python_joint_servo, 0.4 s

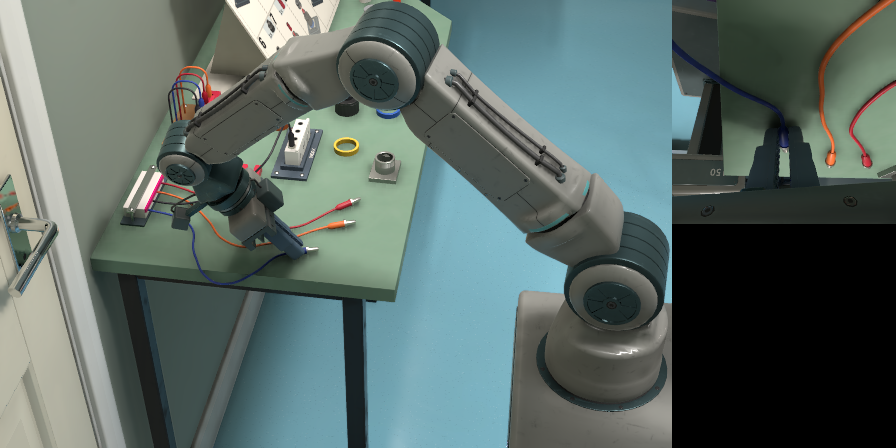R joints 7 42 -5 90 -13 79 157, 493 -145 16, -56 -17 -81, 30 -95 0, 8. Torso joints 422. Base. Camera 200 1034 1066, 15 -75 -64, -99 -17 -3
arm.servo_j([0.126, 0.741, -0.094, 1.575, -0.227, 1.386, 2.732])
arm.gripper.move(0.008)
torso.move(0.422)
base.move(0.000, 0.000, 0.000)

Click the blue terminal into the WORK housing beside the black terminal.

arm.servo_j([0.176, 0.619, -0.068, 1.670, -0.187, 1.264, 2.652])
arm.gripper.move(0.000)
